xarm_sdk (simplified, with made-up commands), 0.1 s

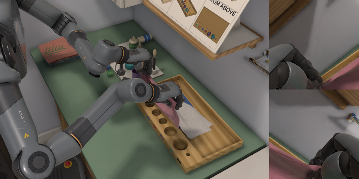R 591 -225 195, 33 7 -94, 92 19 34, 0, tips 16 38 124, 24 51 125, 6 50 125, -13 48 121. L 556 -47 203, 34 8 -94, -92 -19 -34, 0, tips 17 -39 123, 24 -49 124, 6 -49 123, -13 -47 121. Camera 261 -930 991, 19 70 -69, 96 -27 -1
right.set_servo_cartesian([591.5, -225.3, 195.4, 160.1, -0.3, 101.8])
right.set_gripper_position(0)
right.move_thumb(15.6, 38.0, 123.9)
right.move_index(23.8, 51.1, 125.1)
right.move_middle(5.6, 49.9, 124.6)
right.move_ring(-12.7, 48.1, 121.4)
left.set_servo_cartesian([555.6, -47.0, 203.3, -159.9, 0.5, -78.2])
left.set_gripper_position(0)
left.move_thumb(16.5, -39.2, 123.3)
left.move_index(23.7, -49.3, 124.4)
left.move_middle(5.6, -49.2, 123.1)
left.move_ring(-12.6, -47.2, 121.1)

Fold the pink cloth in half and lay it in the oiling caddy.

right.set_servo_cartesian([605.4, -222.7, 191.8, 159.5, -0.3, 101.7])
right.move_thumb(22.5, 76.4, 103.5)
right.move_index(21.9, 27.5, 113.2)
right.move_middle(5.6, 38.4, 118.3)
right.move_ring(-13.1, 47.9, 121.3)
left.set_servo_cartesian([570.8, -43.3, 201.6, -159.2, 0.4, -78.2])
left.move_thumb(22.4, -74.7, 104.5)
left.move_index(21.7, -29.1, 114.4)
left.move_middle(5.6, -40.5, 119.0)
left.move_ring(-13.0, -47.1, 121.1)
